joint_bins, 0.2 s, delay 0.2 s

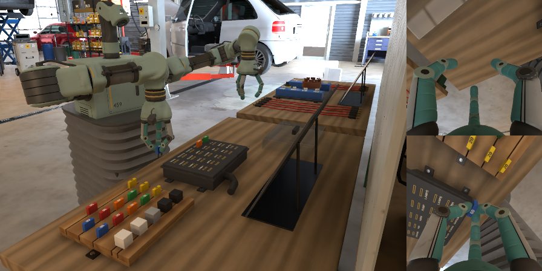R joints 102 31 -89 113 -115 113 31, 433 -110 978, 0 0 -100, -97 -24 0, 2, tips 0 -12 145, 5 6 144, -5 6 144. L joints 131 78 -109 112 -125 136 -92, 360 441 1041, 0 0 -100, 24 -97 0, 71, tips 0 43 146, 37 -22 146, -37 -22 146. Torso joints 304. Base. Camera 1135 -645 1334, -65 68 -34, 72 69 -1

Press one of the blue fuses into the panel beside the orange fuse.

127 104 130 115 127 127 140 88 128 128 128 128 128 128 128 128 128 128 128 128 128 128 128 128 128 128 128 128 128 128 128 128 128 128 128 128 128 128
